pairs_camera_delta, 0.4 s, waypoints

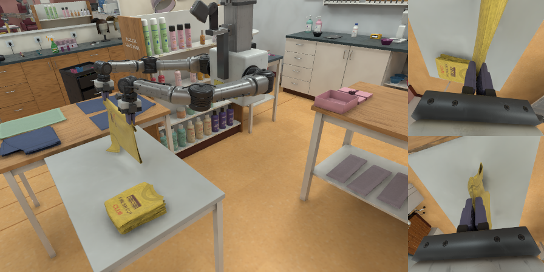R -571 -219 1490, -8 90 43, 81 -19 56, 4. L -348 -72 1216, -7 90 43, 81 -20 56, 6. Base. Camera 831, -5 -86 -51

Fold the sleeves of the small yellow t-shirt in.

R: position x=+17 y=-22 z=-5 rotation rx=-1.4 ry=+0.9 rz=+2.5 grip=-3 | L: position x=+10 y=-18 z=-11 rotation rx=-1.1 ry=+0.9 rz=+2.4 grip=+1 | base forward=+0 left=+0 turn_left=+0.0
